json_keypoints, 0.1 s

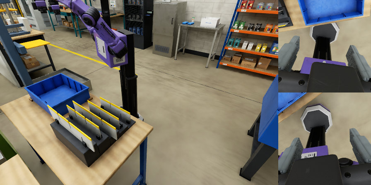R 378 -192 545, 0 0 -100, 0 -100 0, 94. L 477 71 588, 0 0 -100, 0 -100 0, 94. Base. Camera 525 1249 763, -43 -70 -57, -85 53 -1
{"right": {"points": [378.2, -192.6, 665.3, 378.2, -135.4, 545.4, 378.3, -249.4, 545.2]}, "left": {"points": [476.8, 71.4, 708.0, 476.9, 14.5, 588.0, 476.8, 128.5, 588.0]}, "base": [0.0, 0.0, 0.000]}

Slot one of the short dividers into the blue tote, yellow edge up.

{"right": {"points": [378.0, -192.5, 665.6, 378.0, -135.4, 545.6, 378.1, -249.4, 545.5]}, "left": {"points": [476.4, 80.2, 702.9, 475.8, 43.2, 582.9, 477.0, 117.2, 582.9]}}
